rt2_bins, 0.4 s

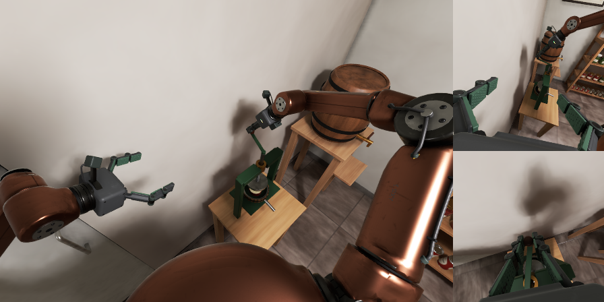R 661 -312 1242, 51 20 -84, 37 -93 0, 22. L 442 90 1374, 53 -70 -47, -83 -55 -11, 138. Camera 63 -21 1863, 62 -17 -77, -27 -96 0

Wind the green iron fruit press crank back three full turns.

0 79 187 130 127 129 128 227 127 128 127 128 128 128 0
